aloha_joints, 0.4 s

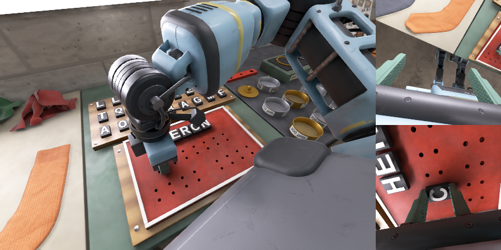R joints 147 33 -104 126 -77 77 11, 395 -106 842, 0 1 -100, -98 19 0, 37. L joints 169 43 -83 103 -47 115 -108, 378 210 1134, 0 0 -100, 0 -100 0, 110. Torso joints 273. Base. Head -38 48. Camera 216 -48 1171, 53 -41 -74, -61 -79 0
[2.953, 0.758, -1.456, 1.800, -0.820, 2.009, -1.889, 1.00, 2.561, 0.576, -1.823, 2.203, -1.340, 1.351, 0.187, 0.33, 0.273, 0.000, 0.000, 0.000, -0.662, 0.838]

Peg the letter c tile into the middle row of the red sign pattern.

[2.953, 0.758, -1.456, 1.800, -0.820, 2.009, -1.889, 1.00, 2.562, 0.576, -1.821, 2.203, -1.339, 1.352, 0.187, 0.45, 0.273, 0.000, 0.000, 0.000, -0.661, 0.838]
